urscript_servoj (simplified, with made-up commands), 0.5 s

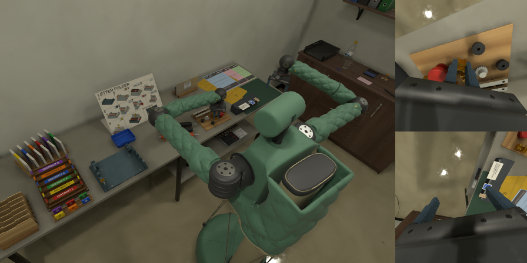R joints 106 95 -87 128 -80 105 -89, 489 -550 1108, 0 0 -100, 83 56 0, 110. L joints 83 7 -95 94 -98 84 -119, 675 -228 844, -1 0 -100, 44 90 0, 18. Torso joints 634. Base. Camera -277 705 2052, 53 -44 -72, -55 -83 9
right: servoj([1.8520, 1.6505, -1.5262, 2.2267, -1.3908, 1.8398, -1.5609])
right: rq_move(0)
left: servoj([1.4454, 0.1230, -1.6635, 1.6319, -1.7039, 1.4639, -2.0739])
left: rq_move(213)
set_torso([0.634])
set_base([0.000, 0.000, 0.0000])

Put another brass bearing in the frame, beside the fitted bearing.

right: servoj([1.8523, 1.6496, -1.5260, 2.2271, -1.3905, 1.8403, -1.5596])
left: servoj([1.4967, 0.3209, -1.6082, 1.8374, -1.6612, 1.5228, -1.6446])
left: rq_move(255)
